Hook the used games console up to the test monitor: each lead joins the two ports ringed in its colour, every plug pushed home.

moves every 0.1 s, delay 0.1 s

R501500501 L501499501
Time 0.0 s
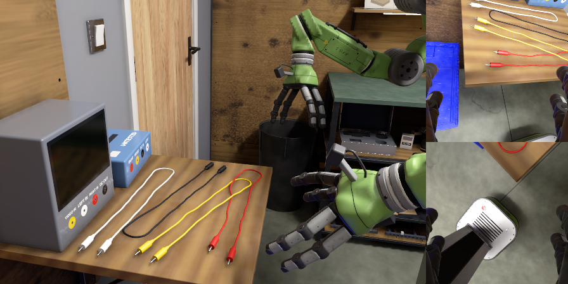C523 R558583495493594468445523580126t518426647i518574647m482574647r482426647e635551522 L533582376433560544539478589126t518574647i518426647m482426647r482574647e613578406

B502503500
B507511499
B513521498
R498500497 B519531497
B525540496
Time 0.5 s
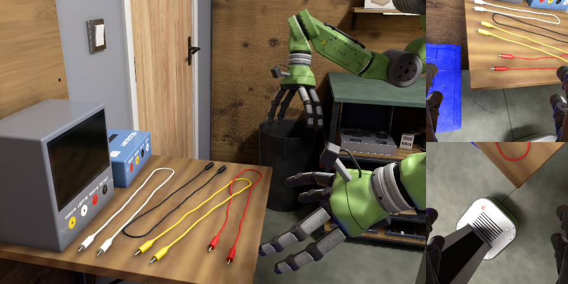C523 R555583491492594467445523580126t518426647i518574647m482574647r482426647e631551518 L529581372433560544540478589126t518574647i518426647m482426647r482574647e609578402

B530547495
B532552495
B533554494
B533553494
B532550495
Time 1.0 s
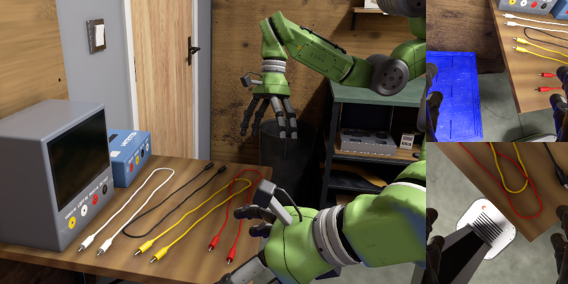C523 R533583468492594468447523581126t518426647i518574647m482574647r482426647e612551496 L505582349434560546541477588126t518574647i518426647m482426647r482574647e588578380

B529546496
B524540496
B519531497
B514522498
B507511499
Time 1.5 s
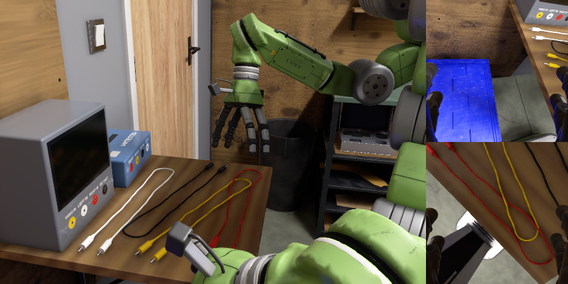C523 R515583450492595469448523582126t518426647i518574647m482574647r482426647e594551476 L486583331435560547542477588126t518574647i518426647m482426647r482574647e568578360

hold
hold
hold
hold
hold
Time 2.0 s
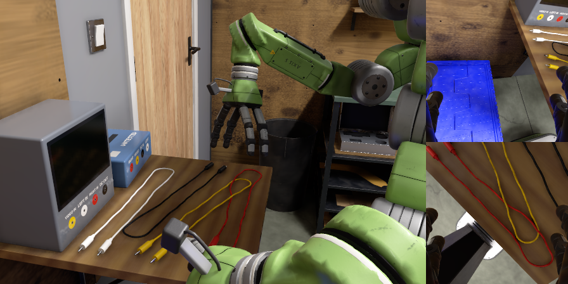C523 R515583450491594468448523582126t518426647i518574647m482574647r482426647e592551473 L485581332435560547543478588126t518574647i518426647m482426647r482574647e566578358

hold
hold
hold
hold
hold
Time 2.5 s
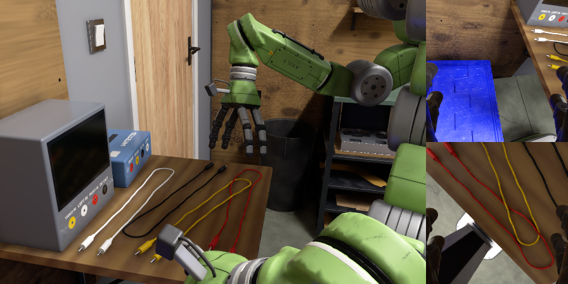C523 R515583449492594468448523582126t518426647i518574647m482574647r482426647e592551473 L485582331435560547543477588126t518574647i518426647m482426647r482574647e566578358

hold
hold
hold
hold
hold
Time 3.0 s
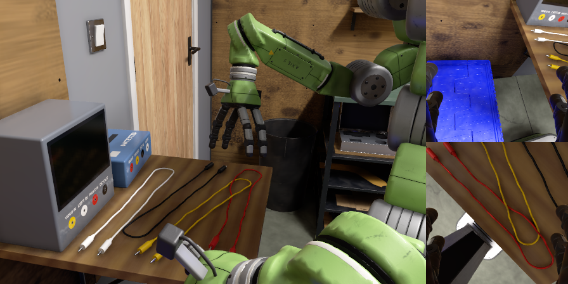C523 R515583449492594468448523582126t518426647i518574647m482574647r482426647e592551473 L485582331435560547543477588126t518574647i518426647m482426647r482574647e566578358

hold
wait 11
R495503496499498502500t500503500i500497500m500497500r500503500 L497493505499499499500t500497500i500504500m500504500r500496500
R487507490497495504500t500509500i500491500m500491500r500509500e487515499 L491486511498498498500t500491500i500509500m500509500r500491500e498498500
R478510485495493506500t500512500i500488500m500488500r500512500e483516498 L484479516496497496500t500488500i500512500m500512500r500488500
R471512481494491508500t500510500i500489500m500489500r500511500e479514498 L479473520495496495500t500490500i500511500m500511500r500489500e492495499
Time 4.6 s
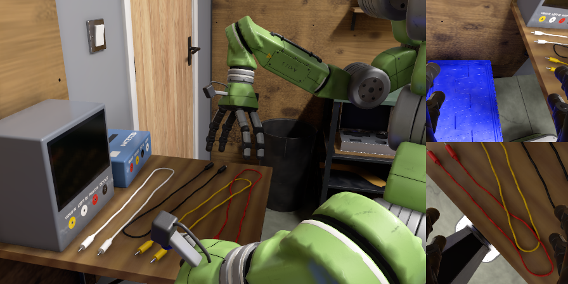C523 R512585447490594466444523580124t518430647i518570647m482570647r482430647e589554473 L483579333435562545541478589124t518570647i518431647m482431647r482569647e565578358

R466512477493489509500t500507500i500489500m500489500r500511500e489507499 L475469524494495495500t500493500i500511500m500511500r500489500e480490499
R462511473492488511500t500505500i500489500m500489500r500511500 L473466526493494495500t500494500i500511500m500511500r500489500e474488499
R460509471492488512500t500505500i500489500m500489500r500511500 L473464526493493495500t500495500i500511500m500511500r500489500
R460507470492488512500t500506500i500489500m500489500r500511500 L473465527493493496500t500494500i500511500m500511500r500489500
R462506469492488512500t500507499i500489495m500489495r500511495 L474465528493493497500t500493500i500511495m500511495r500489495
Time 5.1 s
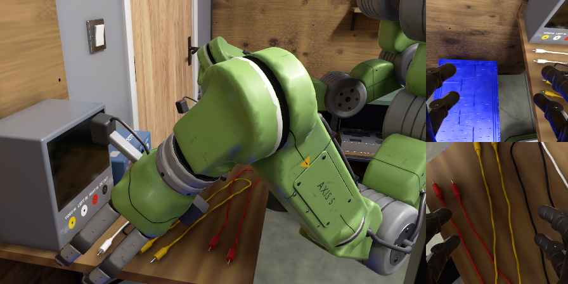C523 R492591433484586452426522563092t518443647i518552647m482552647r482448647e575558471 L469563345438573530529485595092t518556647i518448647m482448647r482552647e553572358

R462506469491487511500t500508500i500489491m500489491r500511491 L475466529494492497500t500492500i500511491m500511491r500489491
R462506469491488511500t500509499i500488485m500488485r500512485 L478467528494491498500t500491499i500512485m500512485r500488485e474474515
R462506469492489512500t500509496i500489488m500489488r500511488e466506492 L481469527495492498500t500491495i500511488m500511488r500489488e481471518
R464506471492490512500t500509492i500489493m500489493r500511493e467505492 L485473524496493499500t500491492i500511493m500511493r500489493e486474517
R467505475493491510500t500509488i500490497m500490497r500510497e469497492 L488478520496494499500t500491489i500511498m500511498r500489498e489479515
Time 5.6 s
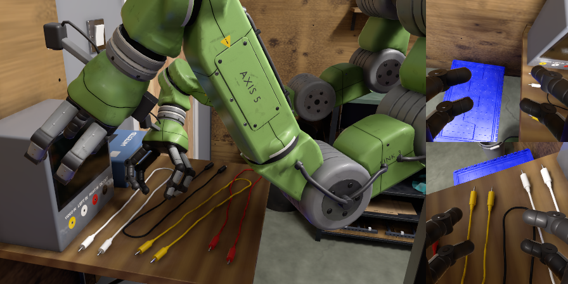C523 R470595415483575436409514540060t518456645i518532633m482532633r482468633e556559467 L455546359440579512514496599060t518544645i518468633m482468633r482532633e538557365

R470503480494493510500t500512488i500490499m500490499r500510499 L491482516497495500500t500488488i500511499m500511499r500489499e492482512
R474503484495496509500t500510492i500494500m500494500r500506500 L495487512498497500500t500490492i500506500m500506500r500494500e495487509
R481502490497498507500t500508496i500495500m500495500r500505500 L499493506t500492496i500505500m500505500r500495500e499493505
R487501494498499506500t500506499i500496500m500496500r500504500e493496498 L501497502t500494499i500503500m500503500r500497500e499499501
R494500497t500505500 Lt500495500
